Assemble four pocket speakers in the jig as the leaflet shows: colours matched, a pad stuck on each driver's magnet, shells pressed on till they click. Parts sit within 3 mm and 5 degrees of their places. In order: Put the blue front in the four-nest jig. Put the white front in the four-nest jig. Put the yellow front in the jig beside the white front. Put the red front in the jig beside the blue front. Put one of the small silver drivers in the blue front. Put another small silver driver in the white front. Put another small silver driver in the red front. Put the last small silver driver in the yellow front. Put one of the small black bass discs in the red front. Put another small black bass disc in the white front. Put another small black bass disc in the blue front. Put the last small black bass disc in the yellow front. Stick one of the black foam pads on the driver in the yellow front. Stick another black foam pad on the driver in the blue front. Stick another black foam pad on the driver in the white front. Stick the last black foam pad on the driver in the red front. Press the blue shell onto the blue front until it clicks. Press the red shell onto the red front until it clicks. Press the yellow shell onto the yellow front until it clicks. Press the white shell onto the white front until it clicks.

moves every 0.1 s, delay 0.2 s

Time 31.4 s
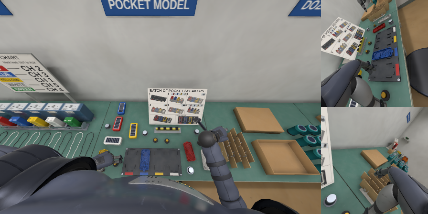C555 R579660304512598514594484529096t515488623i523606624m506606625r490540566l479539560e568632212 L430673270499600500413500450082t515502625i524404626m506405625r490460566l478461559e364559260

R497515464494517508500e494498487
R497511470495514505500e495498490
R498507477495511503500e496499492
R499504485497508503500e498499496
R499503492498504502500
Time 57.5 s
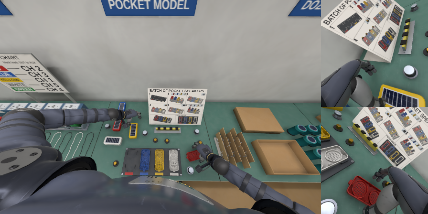C555 R560691289499600500475500597079t515499625i524593626m506593626r490542559l478541554e616606214 L450681345500600500429500430069t515496624i524411625m506411625r490460566l479460559e383583291

Rr500500502l500500502
R500501500t500504500i500497500m500497500r500499503l501499503
R501508500501499499500i500496500m500496500
R501516500t500504500m500496500
R501517500t500504500i500496500m500496500
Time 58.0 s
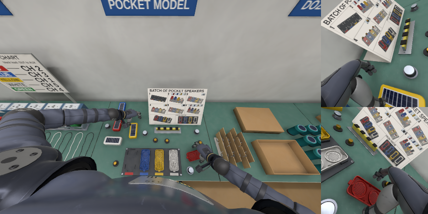C555 R560692289500600500474500597077t515501625i524593626m506593626r490540566l479539560e616606214 L450681345500600500429500430069t515496624i524411625m506411625r490460566l479460559e383582291

R500512500t500504500i500496500m500495500
R500507500t500504500i500496500
Rt500504500i500496500m500495500
R500500500t500504500i500496500m500495500
Rt500504500i500496500m500495500
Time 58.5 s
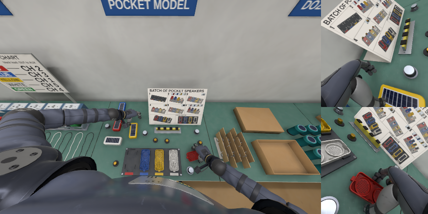C555 R560698289500600500474500597065t515506625i524587626m506587626r490540566l479539560e613609214 L450681345500600500429500430069t515496624i524411625m506411625r490460566l479460559e383583291

Rt500504500i500496500m500495500
Rt500504500i500496500m500495500
Rt500504500i500495500m500494500
Rt500499500i500495500m500500499
Rt500503500i500499500m500498499
Rt500513499i499496499m500494498r500501498l500500498
Rt501522497i499493499m500490498r500500497l501500497
